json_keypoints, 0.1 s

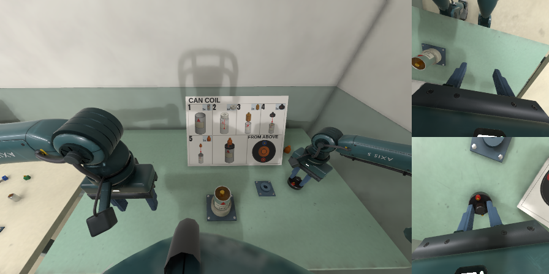R 397 -397 839, 0 0 -100, 90 43 0, 29. L 280 129 1002, 0 0 -100, 8 100 0, 60. Base. Camera 113 -9 1345, 74 -8 -67, -10 -99 0
{"right": {"points": [396.9, -396.8, 958.7, 374.5, -407.4, 838.8, 419.2, -386.4, 838.7]}, "left": {"points": [280.3, 129.0, 1122.0, 283.4, 168.6, 1001.9, 276.8, 89.1, 1002.1]}, "base": [0.0, 0.0, 0.000]}

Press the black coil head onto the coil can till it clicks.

{"right": {"points": [396.9, -396.8, 957.7, 374.5, -407.5, 837.7, 419.2, -386.4, 837.7]}, "left": {"points": [280.0, 129.1, 1122.0, 283.1, 168.6, 1002.0, 276.5, 89.1, 1002.1]}}
